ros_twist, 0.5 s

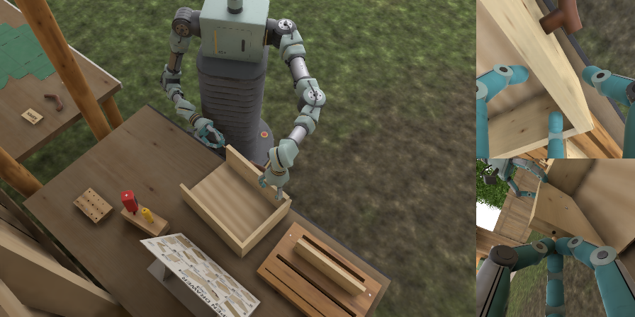R 449 7 879, 60 80 -9, -5 -7 -100, 1, tips 0 -9 146, 7 4 146, -7 4 146. L 646 264 911, 0 0 -100, -80 59 0, 65, tips 0 40 147, 35 -20 147, -35 -20 146. Base. Camera 1275 190 2141, -51 -6 -86, -15 99 2

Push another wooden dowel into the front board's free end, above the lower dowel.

right_twist: {linear: {x: 0.000, y: 0.000, z: 0.000}, angular: {x: 0.00, y: 0.00, z: 0.00}}
right_gripper: {position: 0.000}
right_thumb: {thumb_x: 0.000, thumb_y: 0.000, thumb_z: 0.000}
right_index: {index_x: 0.000, index_y: 0.000, index_z: 0.000}
right_middle: {middle_x: 0.000, middle_y: 0.000, middle_z: 0.000}
left_twist: {linear: {x: 0.000, y: 0.000, z: -0.119}, angular: {x: 0.00, y: 0.00, z: 0.00}}
left_gripper: {position: 0.022}
left_thumb: {thumb_x: 0.000, thumb_y: -0.037, thumb_z: 0.000}
left_index: {index_x: -0.031, index_y: 0.017, index_z: 0.000}
left_middle: {middle_x: 0.029, middle_y: 0.017, middle_z: 0.000}
cmd_vel: {linear: {x: 0.000, y: 0.000}, angular: {z: 0.000}}
